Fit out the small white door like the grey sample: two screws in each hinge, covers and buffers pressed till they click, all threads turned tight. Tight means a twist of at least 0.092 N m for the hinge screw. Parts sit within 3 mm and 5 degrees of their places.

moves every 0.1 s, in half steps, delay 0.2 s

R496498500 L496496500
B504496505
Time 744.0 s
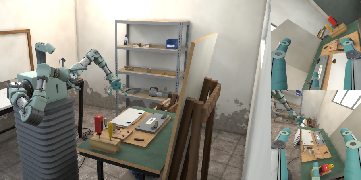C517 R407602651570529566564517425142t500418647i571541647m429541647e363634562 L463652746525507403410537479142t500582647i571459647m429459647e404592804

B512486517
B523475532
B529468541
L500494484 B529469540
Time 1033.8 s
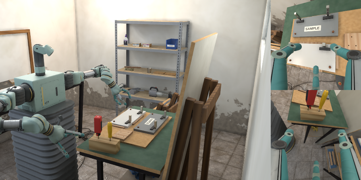C517 R410672565553567552564509424142t500421648i567540650m430542648e310627523 L477667717557582504508500400089t500553647i546474647m455474647e425623782

hold
Rt500499500m499500499
Ri501499500
hold
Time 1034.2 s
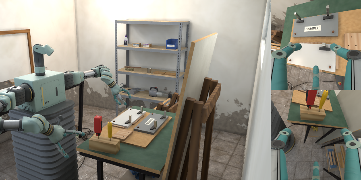C517 R410672565553567552564509424142t500418646i570542647m429542647e310627523 L477667717557582504508500400089t500553647i546474647m455474647e425623783

hold
hold
hold
hold
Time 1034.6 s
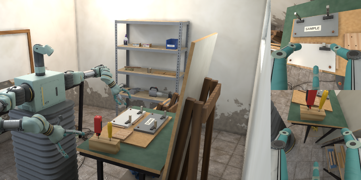C517 R410672565553567552564509424142t500418647i571541647m429542647e310627523 L477667717557582504508500400089t500553647i546474647m455474647e425623783

hold
hold
hold
hold
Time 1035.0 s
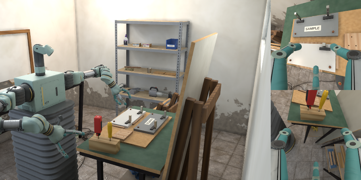C517 R410672565553567552564509424142t500418647i571541647m429542647e310627523 L477667717557582504508500400089t500553647i546474647m455474647e425623783

done
